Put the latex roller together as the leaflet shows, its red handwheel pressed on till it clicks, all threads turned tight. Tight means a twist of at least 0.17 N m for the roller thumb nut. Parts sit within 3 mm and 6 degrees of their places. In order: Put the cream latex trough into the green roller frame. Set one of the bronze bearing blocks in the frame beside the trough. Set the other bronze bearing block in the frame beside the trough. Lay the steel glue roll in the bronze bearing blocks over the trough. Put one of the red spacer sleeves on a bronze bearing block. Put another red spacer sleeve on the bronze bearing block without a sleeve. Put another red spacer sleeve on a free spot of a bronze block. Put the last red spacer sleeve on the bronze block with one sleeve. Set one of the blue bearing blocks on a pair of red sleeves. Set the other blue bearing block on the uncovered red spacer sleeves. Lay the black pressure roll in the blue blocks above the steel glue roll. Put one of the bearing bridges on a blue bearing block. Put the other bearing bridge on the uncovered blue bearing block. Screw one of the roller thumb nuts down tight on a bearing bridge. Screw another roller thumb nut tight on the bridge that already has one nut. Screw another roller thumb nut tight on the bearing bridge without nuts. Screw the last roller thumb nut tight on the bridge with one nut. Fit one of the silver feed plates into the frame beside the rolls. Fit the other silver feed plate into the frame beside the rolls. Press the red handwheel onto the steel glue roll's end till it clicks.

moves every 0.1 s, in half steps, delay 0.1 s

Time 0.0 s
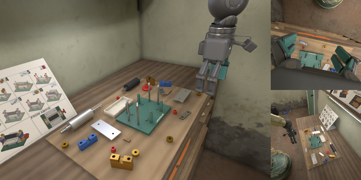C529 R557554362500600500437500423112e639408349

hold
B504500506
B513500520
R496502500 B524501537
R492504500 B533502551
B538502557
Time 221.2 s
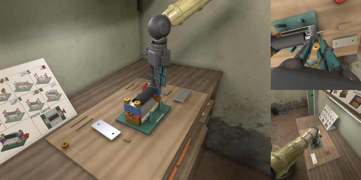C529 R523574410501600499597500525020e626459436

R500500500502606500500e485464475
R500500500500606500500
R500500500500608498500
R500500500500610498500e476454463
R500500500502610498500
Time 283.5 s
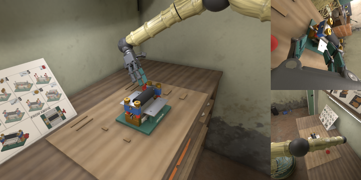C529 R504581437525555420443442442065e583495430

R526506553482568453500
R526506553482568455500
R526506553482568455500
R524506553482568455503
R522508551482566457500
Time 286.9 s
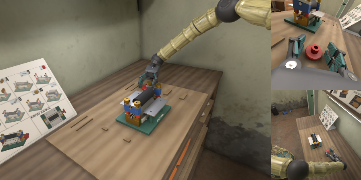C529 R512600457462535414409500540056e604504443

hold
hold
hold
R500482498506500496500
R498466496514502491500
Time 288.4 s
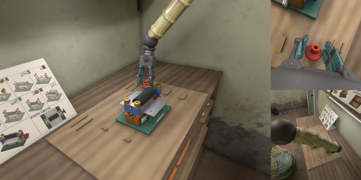C529 R510594454489596473414504551054e581456409

R496500492547504470500e409472384
R494502492547504472500e413484384
R494504492549506472500e413500384
R494508490547504472500e413518384
R494514492537504478500e420532398
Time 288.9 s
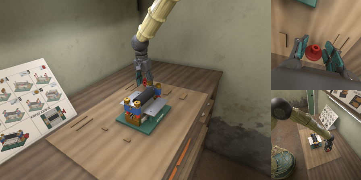C529 R509595452513598517418501557054e559453379

R494520494525502485500
R498518496514500493500
hold
hold
hold
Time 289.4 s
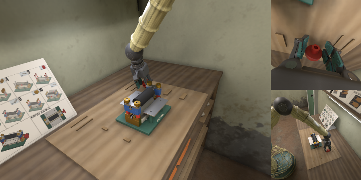C529 R509598452520594529418500557054e550458368

hold
hold
R500500500
R502502500
hold
hold
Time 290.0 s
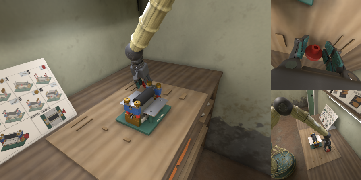C529 R509598452520594528418500557054e550458369

hold
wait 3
R500504500498502500500
R498512498
R498514498
R500510500
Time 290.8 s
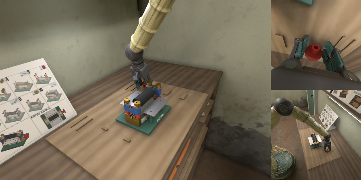C529 R509600452520594527419500558054e550460369

R500506500
hold
hold
R500504500
R500502500498500502516
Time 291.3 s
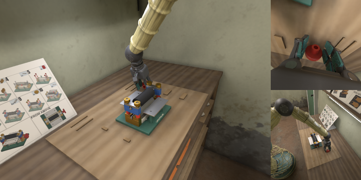C529 R509600452520594528419500558054e549460369

hold
hold
R500498498
hold
hold
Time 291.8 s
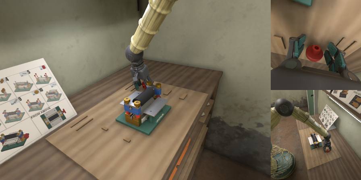C529 R509600452520594527419500558070e550460370

hold
hold
hold
R500478500500496500500
R502458500500488498500
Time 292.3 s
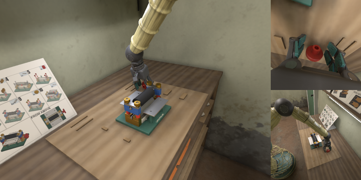C529 R509599452519594527418500557070e551458370

R504454502498466494500
R504466504494440492500
R504478508492426490500
R506486508490422490500e556464555
R506488508490422490500e561468563
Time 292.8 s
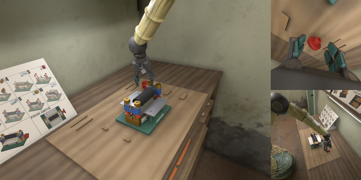C529 R510591453512594531401508513070e558450373

R506486508492422490500e563472565
R504490506492420490500
R504492506490420490500
R506494506490422490500
R506494508492422490503
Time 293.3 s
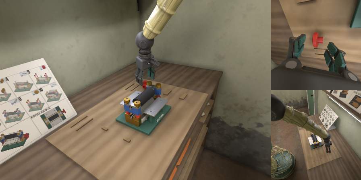C529 R511588455499597526426516435070e579443396

R506494506492420490500
R504494506492420490500e584520588
R506494506490422490500
R508496506490420490500
R506496506492420490500
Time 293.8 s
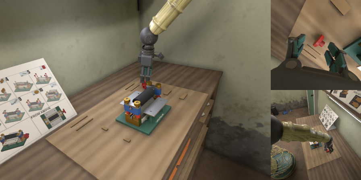C529 R512587457493599515493514401073e600448418

R506496506492422490500
R506494506490422490500
R506494506490422490500e546552552
R506496506492424490500
R506498504494430490500
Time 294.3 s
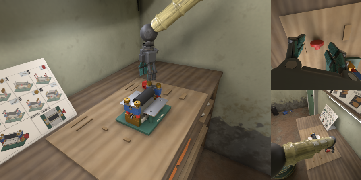C529 R514586459497600503563504422073e613461433

R504502502494448494500
R502508500496468496500
R500508500
R500506498500496500500
R500502498
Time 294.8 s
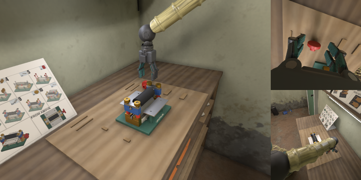C529 R515587460500600499582499443073e614466435

hold
hold
hold
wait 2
R500496496
hold
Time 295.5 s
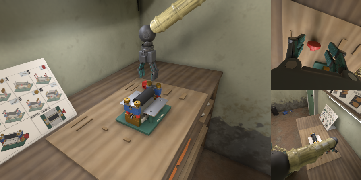C529 R515587460500600499582500443073e614466435

hold
hold
R496520500500502498500e492516504
R494540498
R494550498
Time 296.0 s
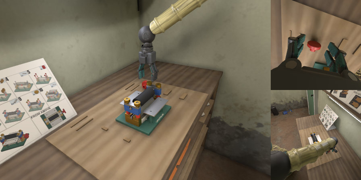C529 R514591459501600499581499442073e612468436

R498546498
R500530498
R500516498
R500504500
hold
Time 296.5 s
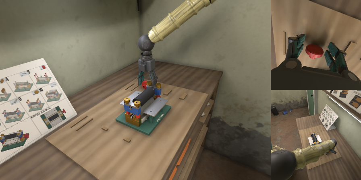C529 R514599459501600499582499442073e609472436

R500498500500500500471
hold
hold
hold
hold
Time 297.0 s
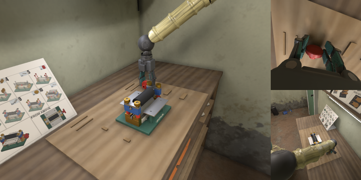C529 R514599460501600499582499442053e609472436

hold
R502480496
R506462490
R524456465
R543464436500500500500e544454494
R553470422e550450492
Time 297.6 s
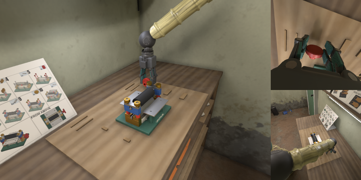C529 R517592455501600500581499442053e616464435

R556478418e544452490
R554488418e535458488
R545498424
R524514447
R505526472
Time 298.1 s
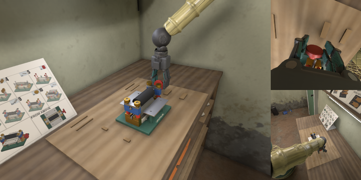C529 R531589434500600500581500442053e623454432

R499526488
R496516496
R498504496
hold
hold
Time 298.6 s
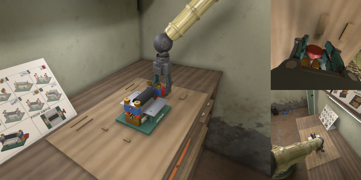C529 R531593432501600499581499442053e620455432

hold
hold
hold
hold
hold
hold
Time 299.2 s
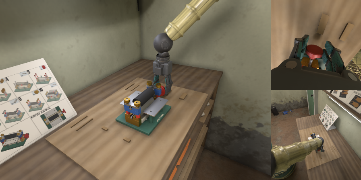C529 R531593432501600499581499442053e620455432

hold
R496498494502498502500
R494498490
R493498488502500500500
R491498488
R491498488
R494500490
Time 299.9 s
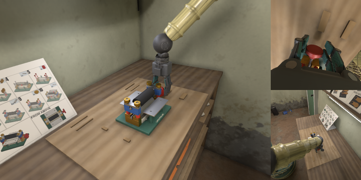C529 R529593429500600501582500443053e617454430

R496500494
hold
R500498498
hold
R500498498
R494498492
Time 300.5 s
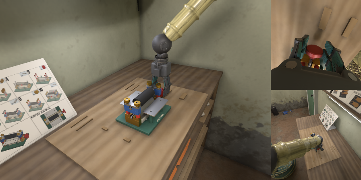C529 R528593428500600501582500442053e617453430

R491498486
R491498486
R492498490e496504500
R494498492
R494498492
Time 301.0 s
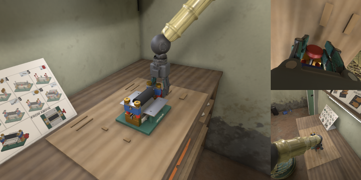C529 R527593426501600501582500442053e615454429

hold
R496498492
R496498492500498500500
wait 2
R500498496
R502498500
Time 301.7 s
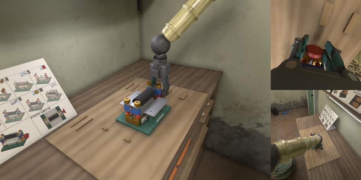C529 R527593426500600501582500442053e615453429

R506498504
R506498508
R506498506
hold
R504498504
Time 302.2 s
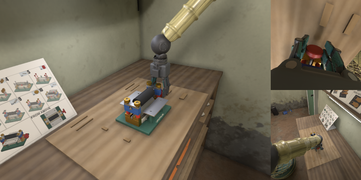C529 R527593426500600500582500443053e616454429

R506498504
R504498504
R502498500
R498498496
hold
R500498496
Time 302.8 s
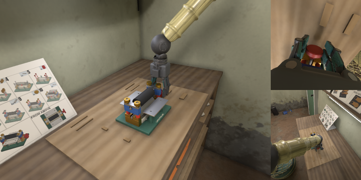C529 R527593426500600500582500442053e615454429

hold
R498498496
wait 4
R500498496500500500515
hold
hold
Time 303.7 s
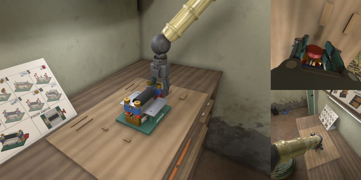C529 R527593426500600500582500442065e615453429

hold
R500490500
R502470502
R506444506500498500505
R510422510e548472500
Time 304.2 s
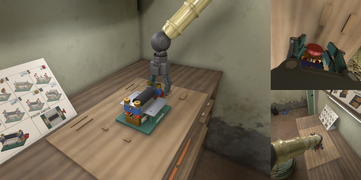C529 R527587426500600500582500443074e619450428

R511408515500500500516e556470498
R513404521e560470495
R515404523500500498521e558472495
R517408521e554474494
R513422519500500498512e542478494
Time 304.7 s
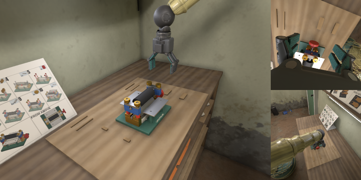C529 R531564431500600500582500443106e632444428

R509444514e530486493
R504468508e516492495
R502488502e506496498
hold
hold
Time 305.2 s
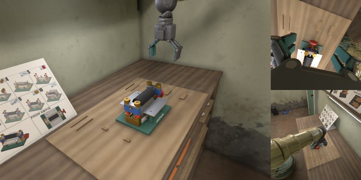C529 R532553434501600500582500443112e639441427

hold
hold
hold
hold
hold
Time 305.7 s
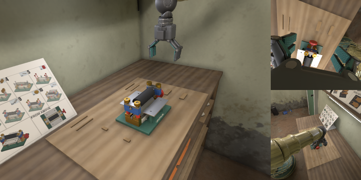C529 R533553434501600500582500443112e639441427

hold
hold
hold
hold
hold
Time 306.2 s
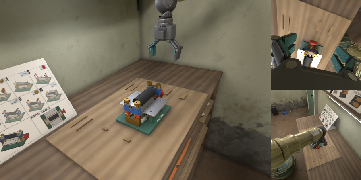C529 R533553434501600500582500443112e639441427

done
